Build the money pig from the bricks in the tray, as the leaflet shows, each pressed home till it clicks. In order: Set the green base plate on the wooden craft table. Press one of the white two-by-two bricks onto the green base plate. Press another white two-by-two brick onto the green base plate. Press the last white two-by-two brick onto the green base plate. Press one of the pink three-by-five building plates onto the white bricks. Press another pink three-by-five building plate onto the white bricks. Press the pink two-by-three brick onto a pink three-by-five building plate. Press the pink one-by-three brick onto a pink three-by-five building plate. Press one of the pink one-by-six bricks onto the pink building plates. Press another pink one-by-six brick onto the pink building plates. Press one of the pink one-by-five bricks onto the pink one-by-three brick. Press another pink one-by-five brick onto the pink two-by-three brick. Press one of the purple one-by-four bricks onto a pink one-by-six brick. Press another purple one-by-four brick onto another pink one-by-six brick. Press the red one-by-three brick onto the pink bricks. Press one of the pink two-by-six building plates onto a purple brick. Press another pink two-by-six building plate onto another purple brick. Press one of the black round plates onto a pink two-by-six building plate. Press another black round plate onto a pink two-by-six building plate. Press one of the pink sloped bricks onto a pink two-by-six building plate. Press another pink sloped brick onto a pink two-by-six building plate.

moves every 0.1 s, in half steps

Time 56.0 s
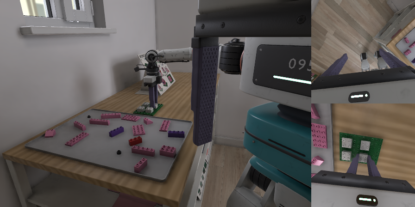C520 R496598499500600501536499593031e570528490 L524538291500600500452500587128e581496249

R500512500
R500504500
hold
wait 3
R500500500
hold
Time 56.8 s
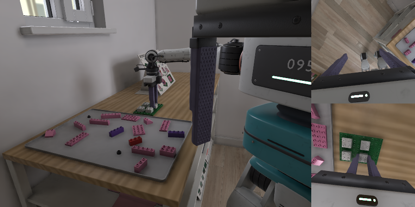C520 R496598499500600501536499593031e570528490 L524538292500600500451500587128e581496249

hold
hold
R500500500500500500532
hold
hold
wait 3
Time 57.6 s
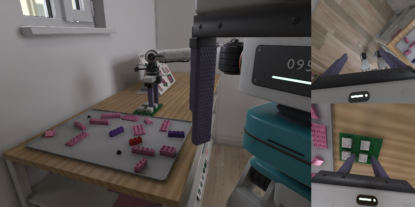C520 R496598499500600501536499593063e570528490 L524538292500600500451500587128e581496249

R500492500
R500472500
R499458495500498500500
R494462478500494500500
R490472457500488500500
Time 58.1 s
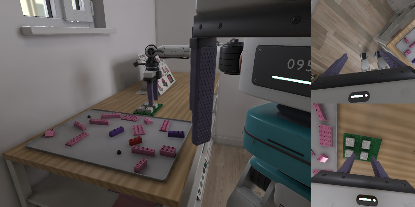C520 R495591498500600501535499594063e570526490 L524538292500600500451500587128e581496249

R483480437500482500500e481500501
R478486418500478500500e472506500
R475490404498478499500e465506501
R474496397498480499500
R473500394500480500500
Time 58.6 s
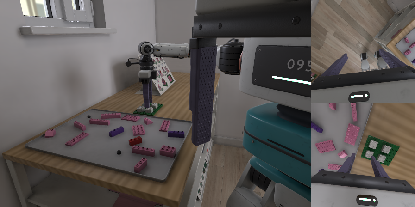C520 R489587474500600501516499599063e562526490 L524538292500600500451500587128e581496249

R473500392500478500500
R474500393498478499500
R474502397498478499500
R476506405497478501500
R478508418497480501500
